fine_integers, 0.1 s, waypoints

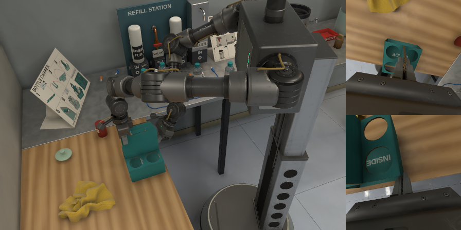R 507 -60 32, 55 26 -80, 34 -94 -7, 2. L 618 62 184, 0 0 -100, 34 -94 0, 6. Base. Camera 359 987 1144, 4 -75 -66, -100 0 -5
50730,-5999,3241,-27884,-4564,-9110,172,61809,6165,18424,-30927,-5375,-13,555,0,0,0

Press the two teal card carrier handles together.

51033,-6842,3101,-29556,-6035,-10338,49,61926,6175,18337,-30973,-5379,-21,11,-10,0,-2
